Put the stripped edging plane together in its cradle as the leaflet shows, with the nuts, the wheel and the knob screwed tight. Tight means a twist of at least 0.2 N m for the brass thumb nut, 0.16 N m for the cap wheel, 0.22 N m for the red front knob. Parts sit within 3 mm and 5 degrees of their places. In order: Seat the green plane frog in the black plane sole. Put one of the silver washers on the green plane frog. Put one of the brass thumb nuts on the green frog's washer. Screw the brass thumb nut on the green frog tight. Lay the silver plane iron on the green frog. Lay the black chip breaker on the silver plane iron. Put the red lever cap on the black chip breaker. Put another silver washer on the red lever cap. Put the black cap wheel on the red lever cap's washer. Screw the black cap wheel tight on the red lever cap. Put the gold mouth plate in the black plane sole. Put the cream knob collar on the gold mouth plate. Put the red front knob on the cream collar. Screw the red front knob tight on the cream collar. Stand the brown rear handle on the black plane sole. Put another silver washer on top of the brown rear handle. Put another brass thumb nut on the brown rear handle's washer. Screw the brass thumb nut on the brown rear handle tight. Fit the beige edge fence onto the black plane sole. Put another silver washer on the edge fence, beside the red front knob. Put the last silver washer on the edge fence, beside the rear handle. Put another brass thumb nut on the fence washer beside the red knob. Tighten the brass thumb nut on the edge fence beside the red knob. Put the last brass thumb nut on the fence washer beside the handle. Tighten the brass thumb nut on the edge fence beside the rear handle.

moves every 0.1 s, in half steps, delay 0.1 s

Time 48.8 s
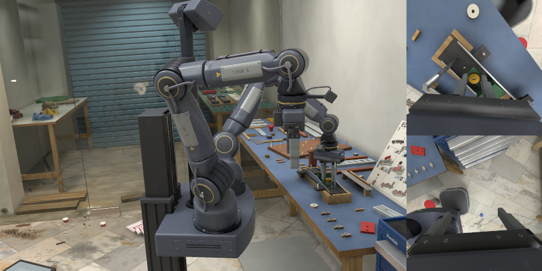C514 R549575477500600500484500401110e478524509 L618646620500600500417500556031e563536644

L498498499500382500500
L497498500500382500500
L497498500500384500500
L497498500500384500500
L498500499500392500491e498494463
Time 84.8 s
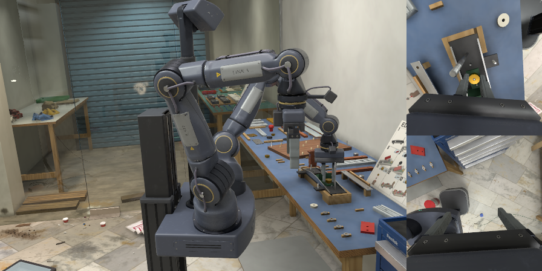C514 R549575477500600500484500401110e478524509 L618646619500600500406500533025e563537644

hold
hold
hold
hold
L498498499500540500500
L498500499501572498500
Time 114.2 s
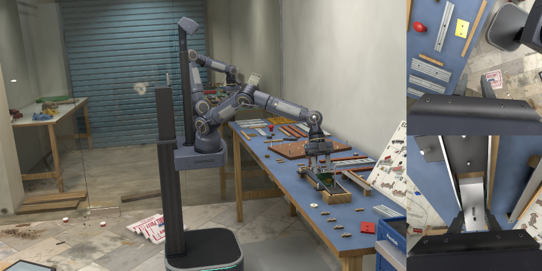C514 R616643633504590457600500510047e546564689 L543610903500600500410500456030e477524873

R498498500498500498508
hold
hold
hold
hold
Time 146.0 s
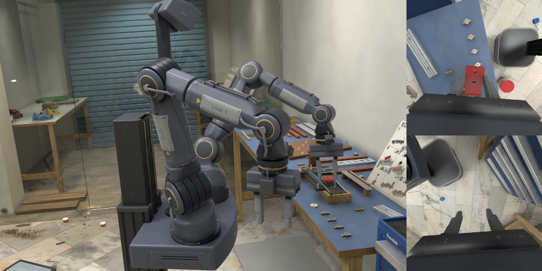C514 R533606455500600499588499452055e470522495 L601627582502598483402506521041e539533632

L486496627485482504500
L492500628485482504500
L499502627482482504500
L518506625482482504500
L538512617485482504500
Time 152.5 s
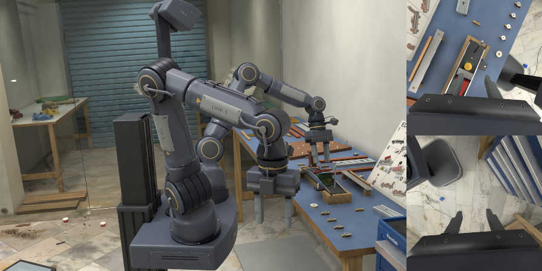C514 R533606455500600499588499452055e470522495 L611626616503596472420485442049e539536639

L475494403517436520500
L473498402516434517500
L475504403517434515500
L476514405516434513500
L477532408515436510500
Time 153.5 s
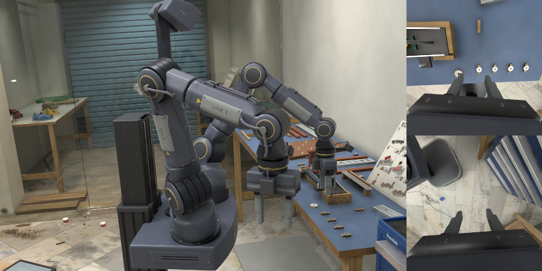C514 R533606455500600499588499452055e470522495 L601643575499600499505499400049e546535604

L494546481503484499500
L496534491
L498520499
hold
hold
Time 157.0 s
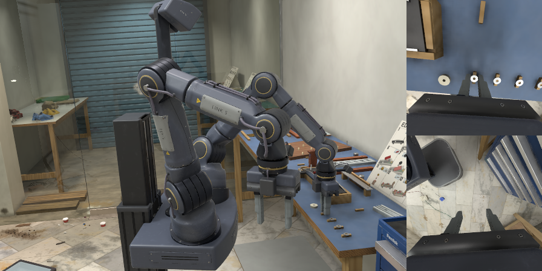C514 R533606455500600499588499452055e470522495 L600658573500600500512500401017e553542597

L500466504
L502440519498500499500
L506422537494500499500
L511408555489500499500
L513402567487500498500
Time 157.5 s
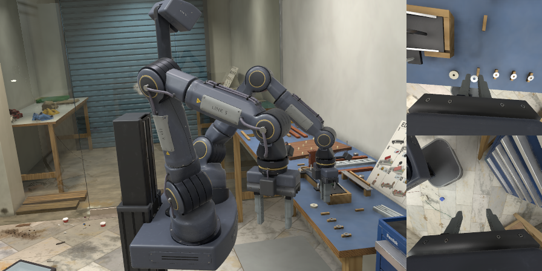C514 R533606455500600499588499452055e470522495 L602643579500600496512496401017e546535607

L518410580487502498500
L519424592485502499500
L522450605482500500500
L524470613481500497500
L524488617479502496500
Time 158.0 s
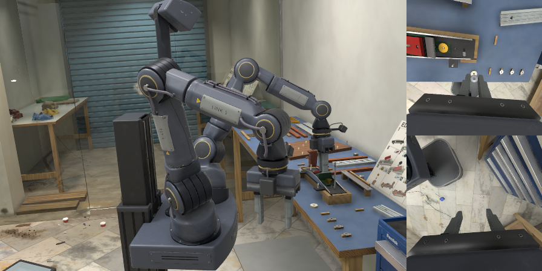C514 R533606455500600499588499452055e470522495 L607627603502598482511482402017e538531626

L526496618479502496500
L527504616481500497500
L525510611481500497500
L522514603481500497500
L519518588483500498500
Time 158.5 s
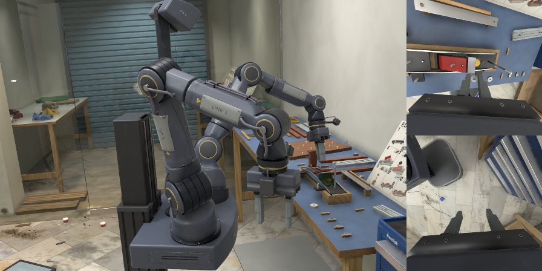C514 R533606455500600499588499452055e470522495 L614628632504593464509464407017e543538639

L514522567487500498500
L509524545492502498500
L504522518
L501520503
L500510496
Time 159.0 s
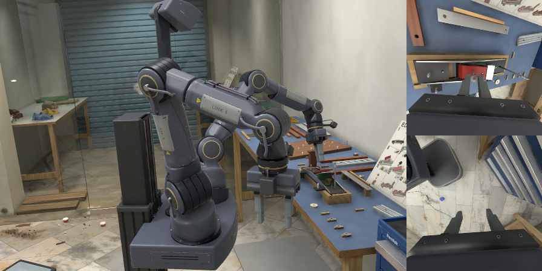C514 R533606455500600499588499452055e470522495 L617634641504591458508458410017e548544645

L499502497
L498498499
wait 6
L498498499
hold
hold
L496500498
L496504496
L494506495498500499500
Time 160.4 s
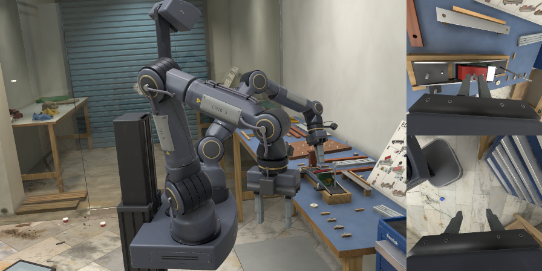C514 R533606455500600499588499452055e470522495 L616635641504591458508458410017e548544645

L495508493
L496508496
L496508496
L496508496
L498508495
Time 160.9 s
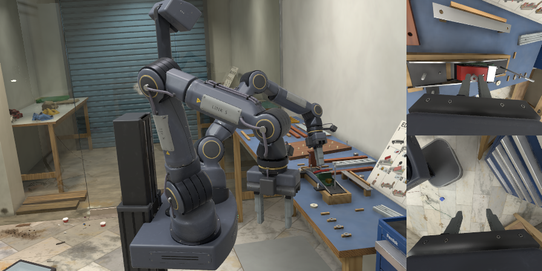C514 R533606455500600499588499452055e470522495 L616637640504590458508457410017e548545645

L498508495
L498508495
L498508495
L498508495
L498510495
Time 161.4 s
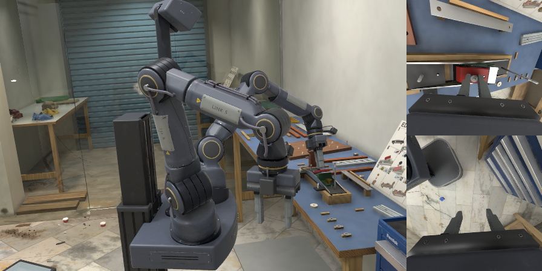C514 R533606455500600499588499452055e470522495 L616639639504590458508457410017e549545645

L498510495
L498506495
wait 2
L498498499500500500515
L498498499500500500506
hold
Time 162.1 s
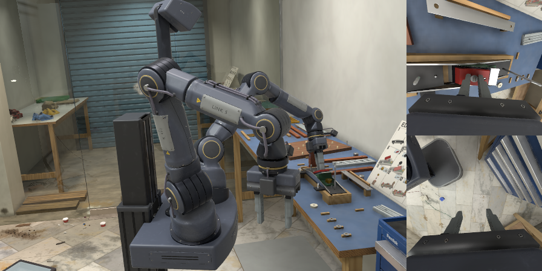C514 R533606455500600499588499452055e470522495 L616641638504591458508458410017e549546645

hold
hold
hold
hold
hold
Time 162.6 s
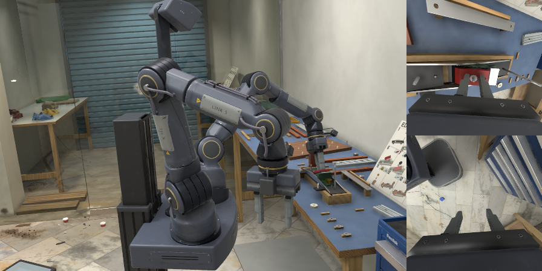C514 R533606455500600499588499452055e470522495 L616641638504591458508458410023e549546645

L496492503
L496478509
L484470510
L468472502503498499500
L438486485508500502521
L411500467513500502500
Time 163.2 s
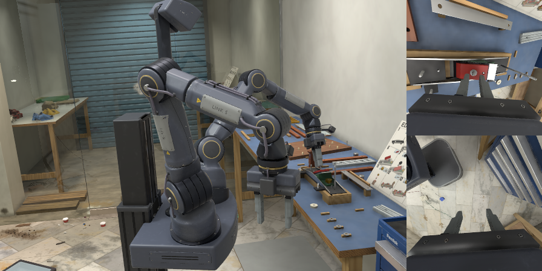C514 R533606455500600499588499452055e470522495 L612636639505591459509459409023e543540644

L394508447517500502500
L396510430520500501500
L411508413523502503500
L431506396525502504500
L457510385527500504500
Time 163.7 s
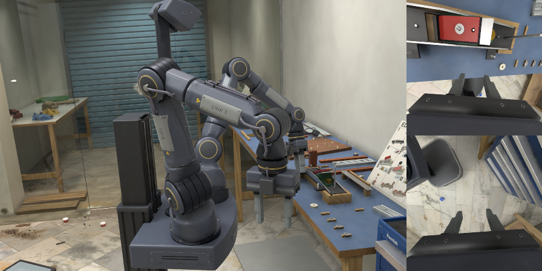C514 R533606455500600499588499452055e470522495 L587639619503597478509477403044e527529636

L486516386527500504500e528492427
L517526390525500504500
L543532405521500502500
L551536429514500503500
L542538452508500502500
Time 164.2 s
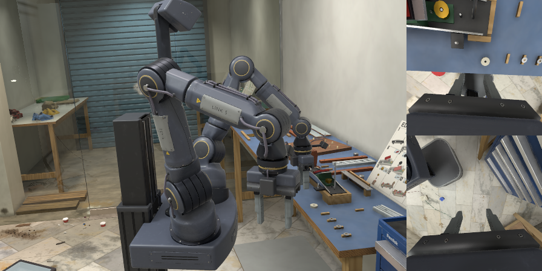C514 R533606455500600499588499452055e470522495 L590644595500600497509497400044e540531616

L525536472504500500500
L511530487
L502518496
L497508501
hold
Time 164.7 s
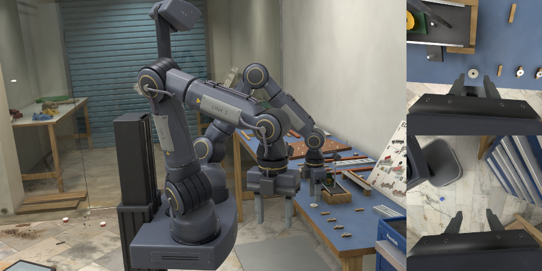C514 R533606455500600499588499452055e470522495 L595652590500600500509500400044e546535610

hold
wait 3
L501500503
hold
hold
L497498501
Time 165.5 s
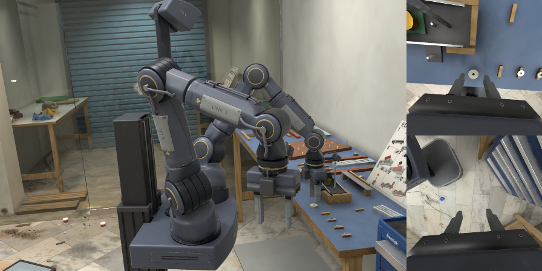C514 R533606455500600499588499452055e470522495 L595652590500600500509500400044e547535610

hold
L497500501
L496510503
L496520503
L496528504
L496528503
L497522501
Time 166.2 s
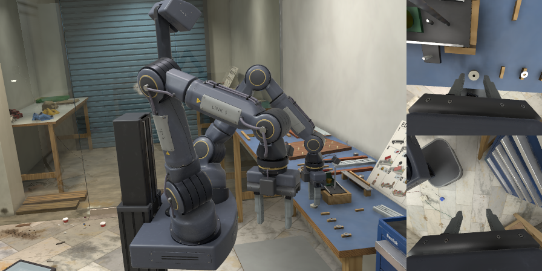C514 R533606455500600499588499452055e470522495 L595657590500600500509500400044e549537609

L499516502
L499508502
hold
hold
L497498501500502500460
L497498501500502500460
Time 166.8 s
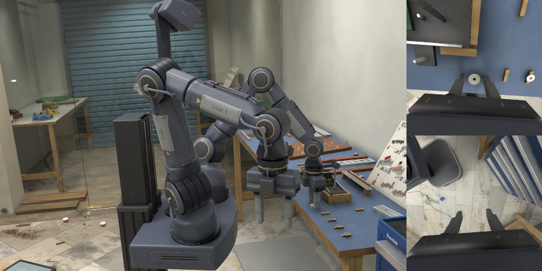C514 R533606455500600499588499452055e470522495 L595660590500600500508500400044e551539609

L497498501498500499460
hold
L499500502500500500460
hold
hold
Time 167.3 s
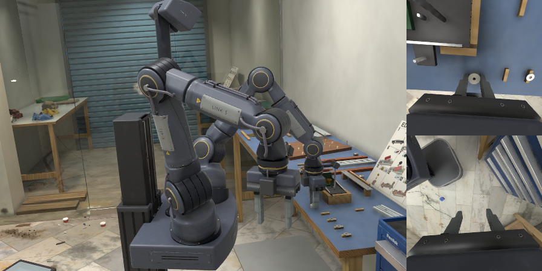C514 R533606455500600499588499452055e470522495 L595660590500600500508500400027e551538609

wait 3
L499486502
L496468507
L485452526
L472442551
L460436576
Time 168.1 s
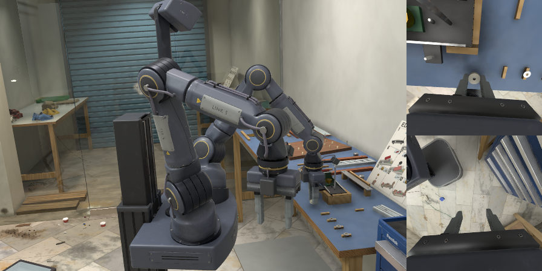C514 R533606455500600499588499452055e470522495 L593653594500600500508500400026e544533614

L454432589
L451430594
L451430594
L450430596502500501500
L450430596
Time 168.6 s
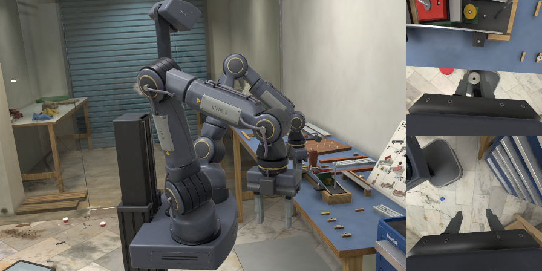C514 R533606455500600499588499452055e470522495 L582635616500600499508499400026e521525632

L450430596
L450430596
L453432590
L455436585
L463446573
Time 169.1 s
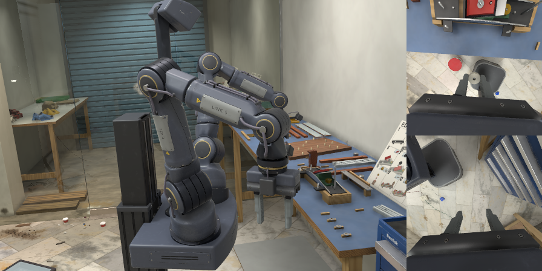C514 R533606455500600499588499452055e470522495 L569618640500600499508499400026e497525643

L472458555
L480470539
L488482523
L494492513
hold
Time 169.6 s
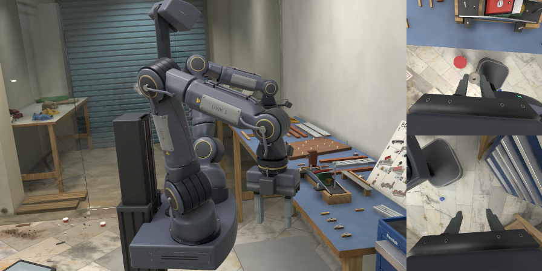C514 R533606455500600499588499452055e470522495 L564610651500600500508500400026e490526644

hold
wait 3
L499500497
hold
L499498497501500498500
L498498499
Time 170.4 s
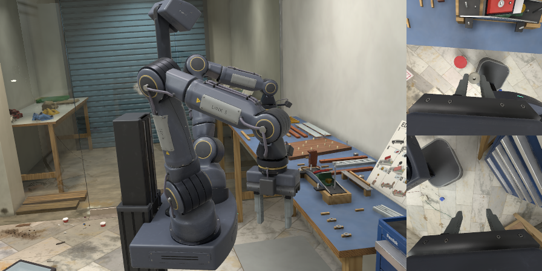C514 R533606455500600499588499452055e470522495 L564610651501600500508500400026e490526645

hold
hold
B493502500
B481507500
B467512500
B457516500
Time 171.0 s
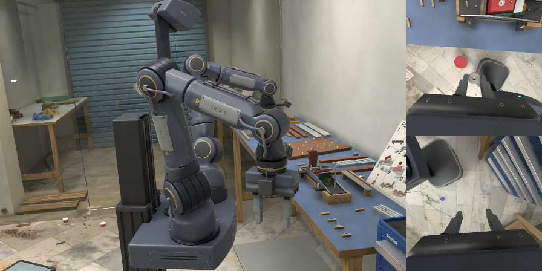C514 R529606457500600499588500452055e464522499 L560610652500600501508501400026e483526648

B447520500
B441522500
B438523500
B441521500
B444521500
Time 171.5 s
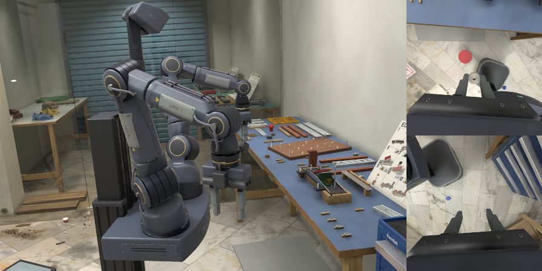C514 R502606472500600499588499452055e437522514 L533610668501600500508500400026e456526663

B454517500
B464514500
B477508500
L504500497 B489504502
B492506512
